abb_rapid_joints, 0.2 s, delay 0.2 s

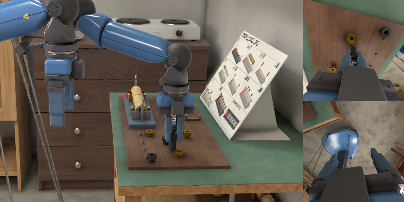R joints 6 -30 137 0 -107 -6, 244 -233 948, 0 0 -100, 0 -100 0, 94. L joints -23 18 62 0 -80 -57, 494 37 793, 0 0 -100, -99 -16 0, 19. Torso joints 780. Base. Camera 445 -1202 1295, -1 95 -31, 100 2 4
T_ROB_R: MoveAbsJ [6.2,-30.0,137.4,0.0,-107.4,-6.2], vmax, fine, tool0;
T_ROB_R: g_MoveTo 94.0;
T_ROB_L: MoveAbsJ [-23.3,17.6,62.0,0.1,-79.7,-57.2], vmax, fine, tool0;
T_ROB_L: g_MoveTo 18.8;
Set_torso [780.4];
Set_base [0.0,0.0,0.0];

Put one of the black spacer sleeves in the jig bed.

T_ROB_R: MoveAbsJ [6.1,-30.1,137.4,0.0,-107.4,-6.1], vmax, fine, tool0;
T_ROB_L: MoveAbsJ [-22.0,13.5,77.3,0.1,-90.8,-58.5], vmax, fine, tool0;
T_ROB_L: g_MoveTo 0.0;
